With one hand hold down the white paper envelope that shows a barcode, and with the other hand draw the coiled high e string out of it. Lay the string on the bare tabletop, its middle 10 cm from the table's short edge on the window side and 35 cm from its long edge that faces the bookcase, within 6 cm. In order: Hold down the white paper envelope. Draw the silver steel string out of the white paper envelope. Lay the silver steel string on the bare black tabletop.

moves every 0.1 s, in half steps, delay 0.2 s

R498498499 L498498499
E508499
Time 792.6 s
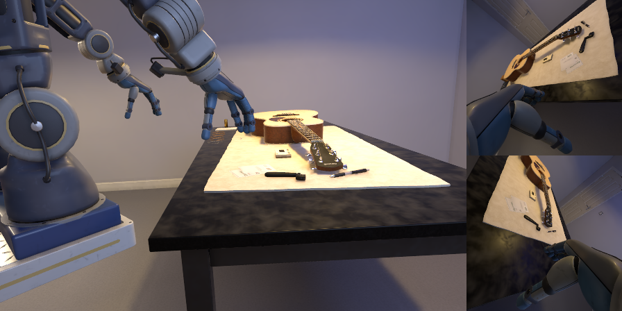C512 R499518393500600500572500570081t513490603i518589604m503590605r489590602e423416369 L438511471500600500429500430081t513510603i518411604m503411605r489410602e368417410

E527495
E556490
E587485
E615480
E637477
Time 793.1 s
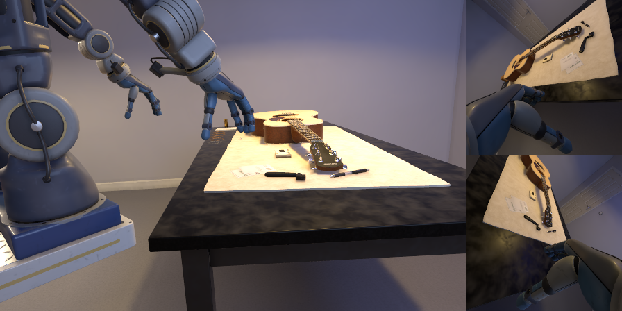C512 R499518393500600500572500570081t513490603i518589604m503590605r489590602e423416369 L438511471500600500429500430081t513510603i518411604m503411605r489410602e368417410

E651474
E656473
E651474
E638477
E616480
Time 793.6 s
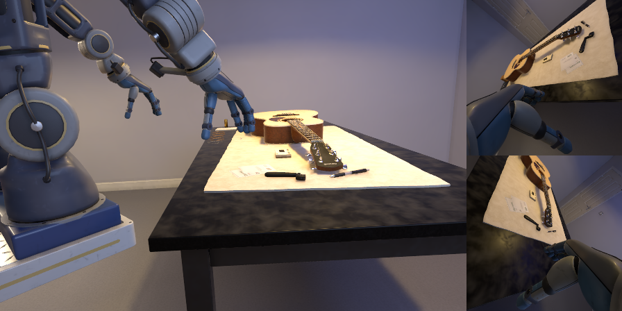C512 R499518393500600500572500570081t513490603i518589604m503590605r489590602e423416369 L438511471500600500429500430081t513510603i518411604m503411605r489410602e368417410

E587485
E553491
hold
hold
hold
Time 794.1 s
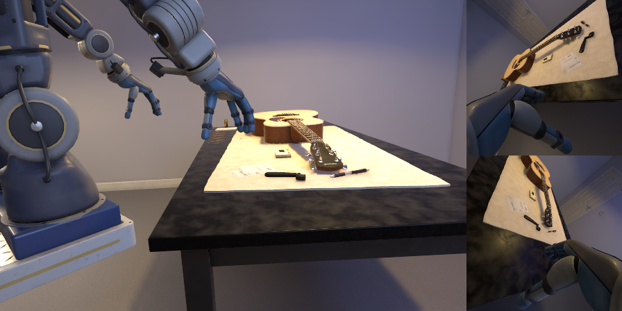C512 R499518393500600500572500570081t513490603i518589604m503590605r489590602e423416369 L438511471500600500429500430081t513510603i518411604m503411605r489410602e368417410

hold
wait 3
E490501
E468505
E438510
E408515
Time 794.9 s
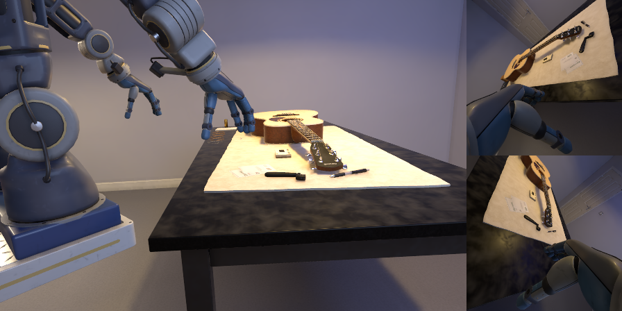C512 R499518393500600500572500570081t513490603i518589604m503590605r489590602e423416369 L438511471500600500429500430081t513510603i518411604m503411605r489410602e368417410

E380519
E359522
E346524
E341525
E346525
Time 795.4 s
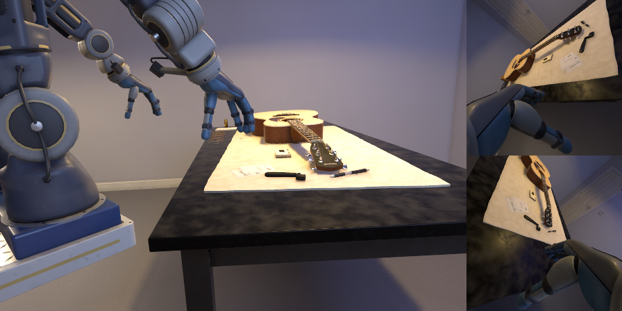C512 R499518393500600500572500570081t513490603i518589604m503590605r489590602e423416369 L438511471500600500429500430081t513510603i518411604m503411605r489410602e368417410

E359523
E380519
E407515
E440510
hold
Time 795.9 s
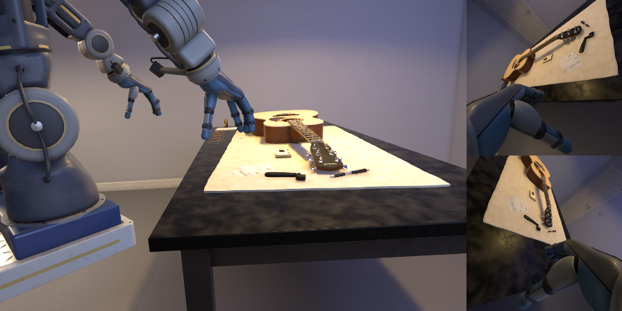C512 R499518393500600500572500570081t513490603i518589604m503590605r489590602e423416369 L438511471500600500429500430081t513510603i518411604m503411605r489410602e368417410

hold
hold
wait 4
Lm500501500
Li498500500m500516499r500509501
Li496500500m500537488r500536496
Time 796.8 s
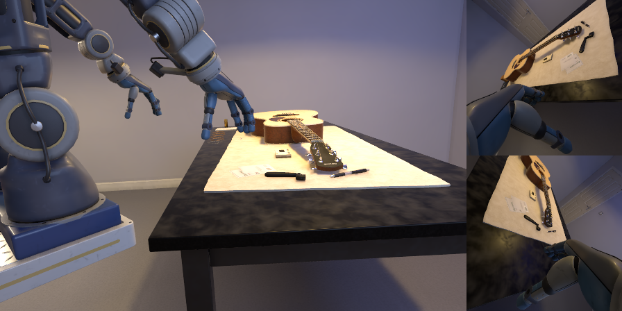C512 R499518393500600500572500570081t513490603i518589604m503590605r489590602e423416369 L438511471500600500429500430081t513510603i518411604m503411605r489410602e368417410

Li496500500m501547468r502554473
Li497500500m502536463r502544457
Lm501516473r502521462
Lm501504488r501504480
Lm500502494r501501493
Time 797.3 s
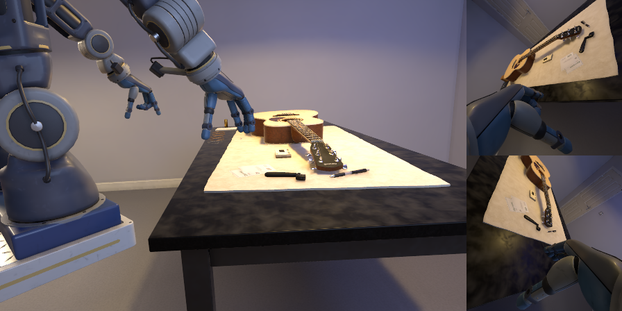C512 R499518393500600500572500570081t513490603i518589604m503590605r489590602e423416369 L438511471500600500429500430061t513510603i513411604m505463569r491467565e368417410

Rt502500500i500499500m500499500r500499500 Lm500500496r500500496
Rt500513501m500487500r500492501 Lm500500497r500499497
Ri500498500r500492501
Ri500495501r500492500
Ri500494501r500494499
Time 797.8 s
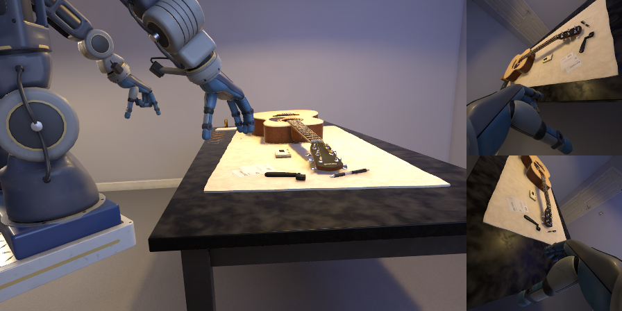C512 R499518393500600500572500570072t513499605i518587604m503580605r489584603e423416369 L438511471500600500429500430061t513511603i513411604m505463563r492466556e368417410

Ri500493501r500495499
Ri500494500
Ri500495500
hold
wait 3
R499498498
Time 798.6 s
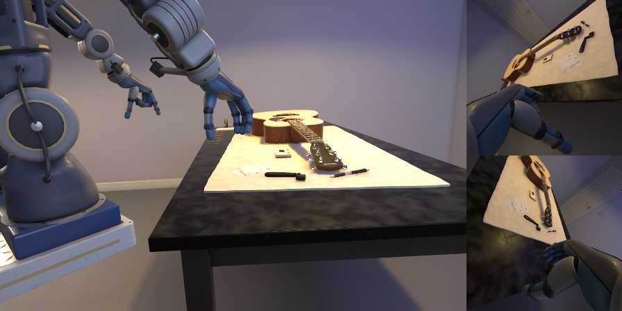C512 R499518393500600500572500570062t513503604i518577605m503577605r490577602e423416369 L438511471500600500429500430061t513511603i513411604m505463563r492466556e368417410

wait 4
Le494500509
hold
Le488500514
Le485500517
hold
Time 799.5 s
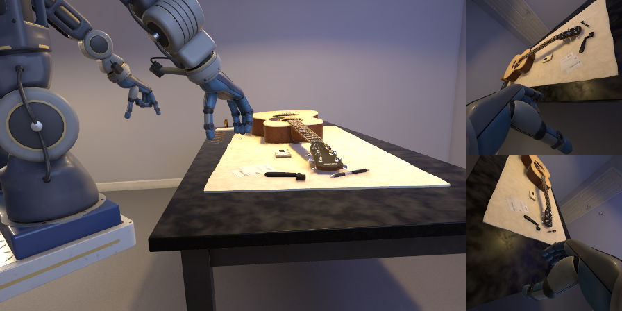C512 R499518393500600500572500570062t513503604i518577605m503577605r490577602e423416369 L438511471500600500429500430061t513511603i513411604m505463563r492466556e367417412

Le490500514
Le487500517
Le488500516
Le488500516
Le488500516
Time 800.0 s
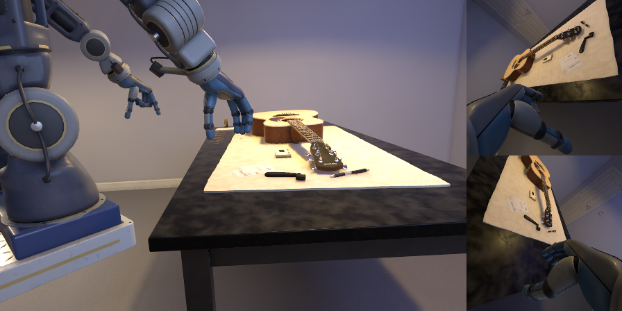C512 R499518393500600500572500570062t513503604i518577605m503577605r490577602e423416369 L438511471500600500429500430061t513511603i513411604m505463563r492466556e363417416

Le488502516
Le487502517
Le487502519
Le486502521
Le486502521
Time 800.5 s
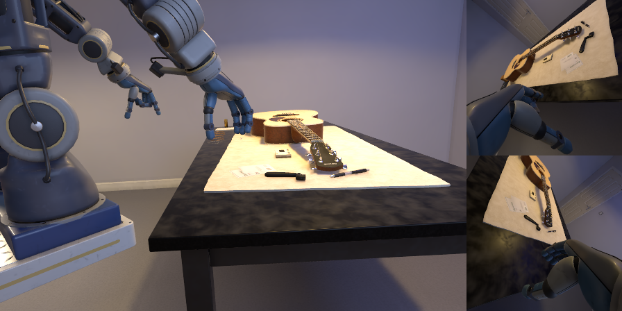C512 R499518393500600500572500570062t513503604i518577605m503577605r490577602e423416369 L438511471500600500429500430061t513511603i513411604m505463563r492466556e360417421

Le486504523
Le483504527
Le483506529
R500500506500498500500 L504502501t500492501i499508501e497502522
R503502519500494498500 L512506503499498498500t500488497i500511497
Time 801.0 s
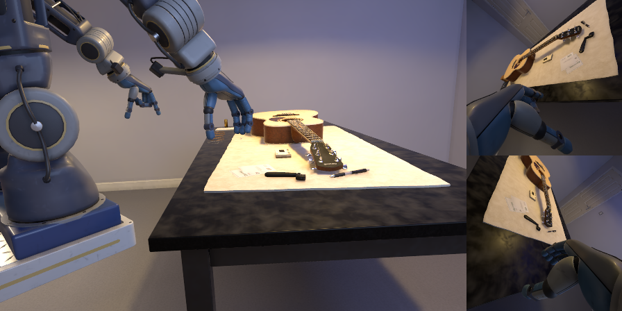C512 R499518393500600500572500570062t513503604i518577605m503577605r490577602e423416369 L438511471500600500429500430061t513511603i513411604m505463563r492466556e356419428

R512506544499486496500 L527512507t500489495i500514491
R521512571499480496500 L544520513497496495500t500488488i500512486
R527516589499474496500 L555528518496494493500t500489489i500510490
R530516596500472494500 L561530519494494492500t501488492i501510495
R531516598500472492500 L563530520493494494500t501489496i501510499
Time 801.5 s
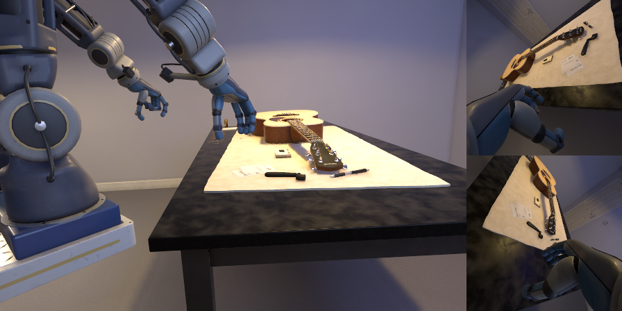C512 R504520408503600499560499580062t513503604i518577605m503577605r490577602e432417375 L447516474503600497431501428032t513492594i513431592m505463563r492466556e372416427

R529518600500470492500 L563530520496494493500i501510500
R529518600500470494500 L563530520496494493500t501491499i501505500
R529516600500472494500 L561528519496494493500t500497500i500501500
R529516598500472494500 L561530521494494492500t500498499i501505498m500500499r500500498
R529516598500472494500 L561530519494494492500t500502500i500502500m500500499r500500499
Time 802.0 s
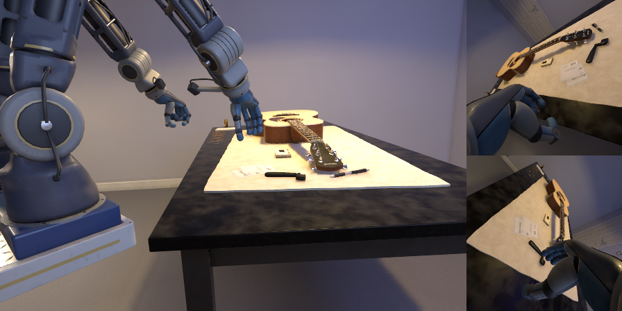C512 R512526436509600500536497593062t513503604i518577605m503577605r490577602e448422391 L465525479510599492435500424014t514479590i514442592m505463563r492466556e401420427

R531518598498472491500 L561532519496494493500t500498500m501500500
R529520598500470492500 L561532519496494493500t501493498i501507498m500500499
R529522598500472494500 L561534519496496493500t500498500i500499500m500500501r500500501e569538511
R529522598500472494500 L559536519496496493500t500494498i501506498m500500499r500500499e567542511
R530526596500472494500 L558540517495496495500t500502501i499496501m500500501r500500501
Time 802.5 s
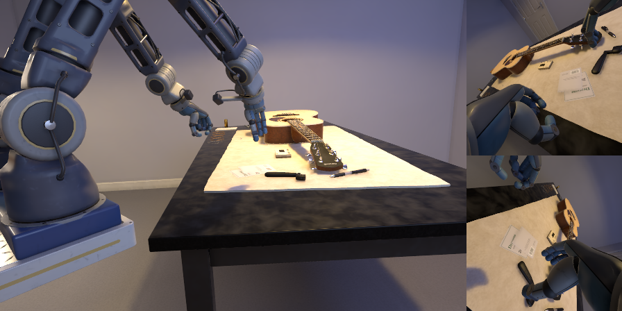C512 R521532464515599501509497600062t513503604i518577605m503577605r490577602e461433407 L483535485517598488439500420007t515475589i515448590m505463562r492466555e421429431

R530530594500474494500 L554542516497494495500
R527540589500478494500 L548548514497496495500r500500501
R523552580500482494500 L543552509e562554499
R515560562501488496500 L533550508500498498500e554552497
R511558540500494498500e536556521 L526544504e540542504
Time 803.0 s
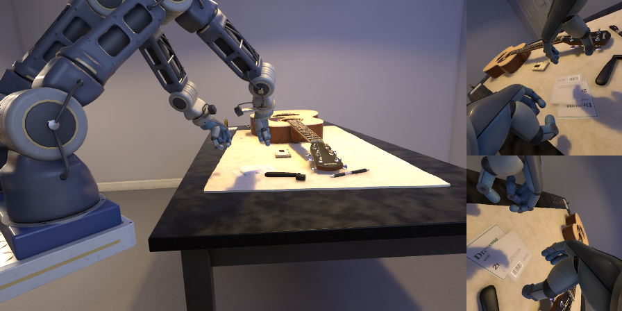C512 R529543489520598504485499599061t513503604i518577605m503577605r490577602e472451424 L497548489521597485442500418010t514477590i514444591m505463562r492466556e437442434

R507546522e529540509 L516534504
R503530511e516526508 L510520500
R499516504e507514506 L504510499
R500506500e504506501
Re502504500
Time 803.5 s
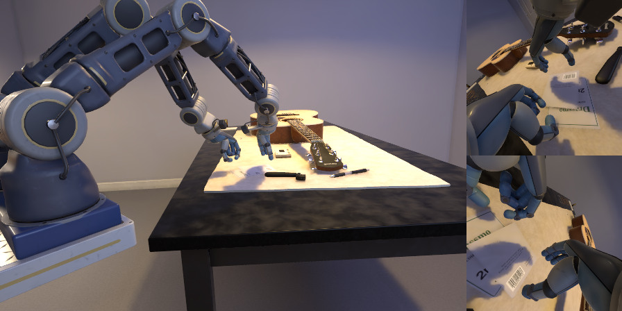C512 R531554496520598505483499598061t513503604i518577605m503577605r490577602e478460427 L502556490521597486443500418011t515477590i514444591m505463562r492466556e444450435

hold
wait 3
L496496499
hold
hold
hold
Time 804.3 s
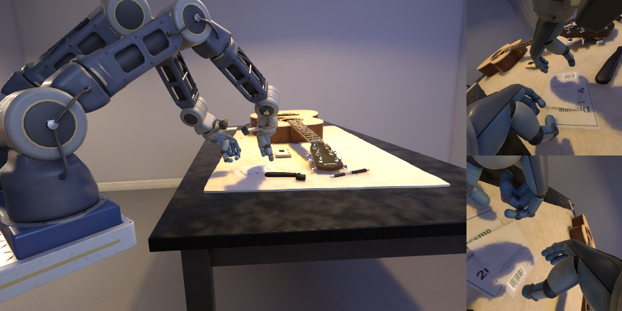C512 R531554496520598505483499598061t513503604i518577605m503577605r490577602e478460427 L502556490521597486443501418011t515477590i514444591m505463562r492466556e444450435

R498500500
R500504500
R502506500
R501506502502500500500
R500506502
R500508500
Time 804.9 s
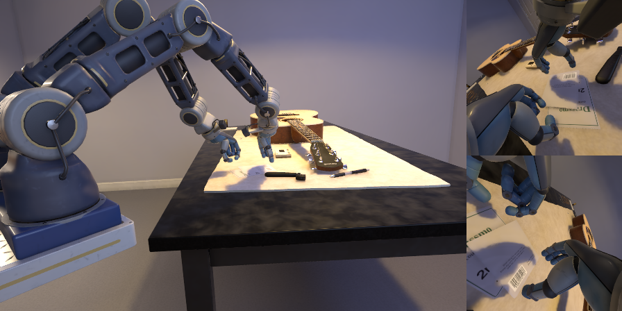C512 R531556497520598505483498598061t513503604i518577605m503577605r490577602e479462428 L502556490521597486443501418011t515477590i514444591m505463562r492466556e444450435

R501508502
R501508502
R500506500500498500500
R500506500
R500506500
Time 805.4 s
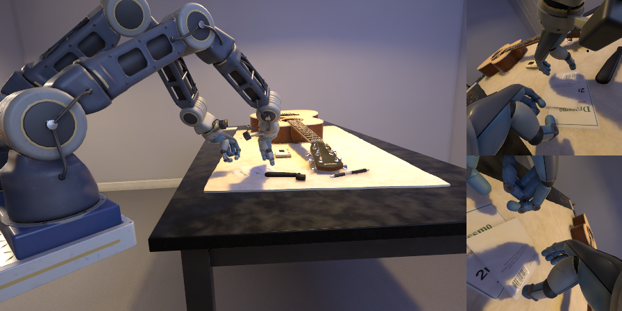C512 R532559497520598505482498598061t513503604i518577605m503577605r490577602e480464428 L502556490521597486443501418011t515477590i514444591m505463562r492466556e444450435

R500506500
R500506500
R498506500
R498504500
R499504498
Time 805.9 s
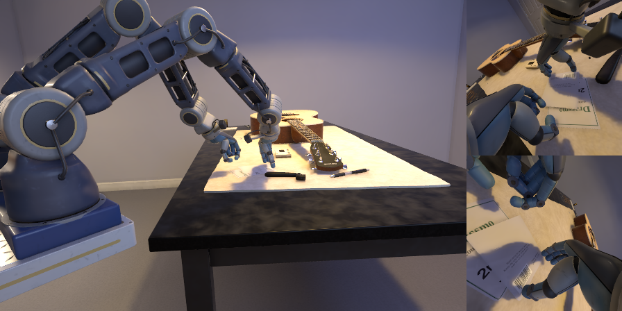C512 R532561497520598506482498598061t513503604i518577605m503577605r490577602e481466428 L502556490521597486443501418011t515477590i514444591m505463562r492466556e444450435

R499504498
R498504500
R500504500
R500504500
R498504500
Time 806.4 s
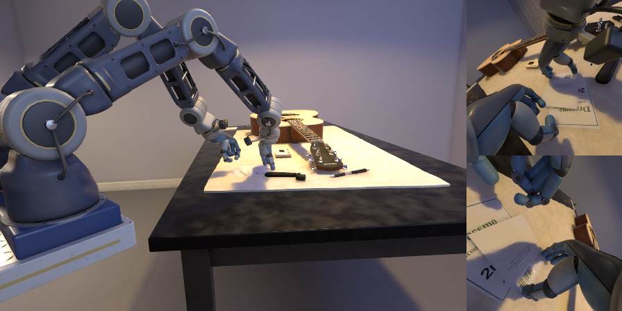C512 R532563497520598506482498598062t513502604i518577605m503577605r490577602e482467428 L502556490521597486443501418011t515477590i514444591m505463562r492466556e444450435

R498506500
R499508498
R499498498
hold
hold
hold
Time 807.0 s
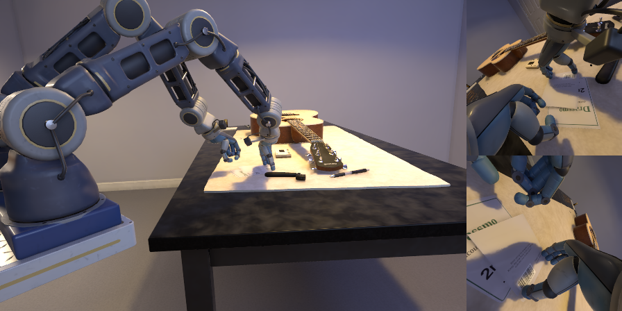C512 R532563497520598505482498598062t512502604i518576605m503577605r490577602e482467428 L502556490521597486443501418011t515477590i514444591m505463562r492466556e444450435

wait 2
L506506501
L516514504
R500502500 L525524506
R500504500 L529530507
L521528507
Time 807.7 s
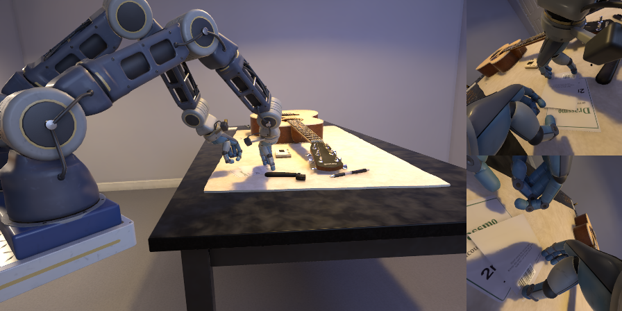C512 R532563497520598506482498598062t512502604i518576605m503577605r490577602e482467428 L504559491521597486443501418011t515477590i514444591m505463562r492466556e447453436

R499502498 L509522504
L504516501
L500510500
L498504500500500500500
Le497498512
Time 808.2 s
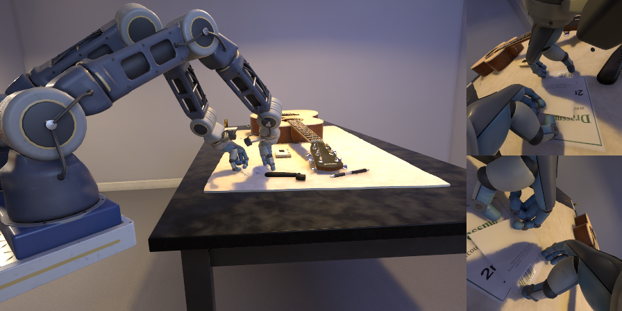C512 R532563497520598506482498598062t512502604i518576605m503577605r490577602e482467428 L509566492521597486443500418011t515477590i514444591m505463562r492466556e450459437

L497500497
L495500495i500500501
L494500492
L494498492
L494500492
